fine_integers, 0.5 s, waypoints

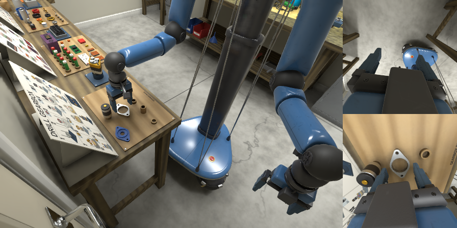R 471 -261 853, 0 0 -100, -98 19 0, 68. L 477 403 924, 0 0 -100, 0 -100 0, 94. Base. Camera 832 242 1484, -56 -36 -75, -61 79 7
47064,-26068,85346,-20044,24190,-26,6780,47653,40349,92374,-31415,0,7,9400,0,0,0

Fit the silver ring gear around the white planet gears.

47043,-26125,82774,-20039,24177,-37,6778,47648,40357,92370,-31416,0,4,9400,0,-5,-1
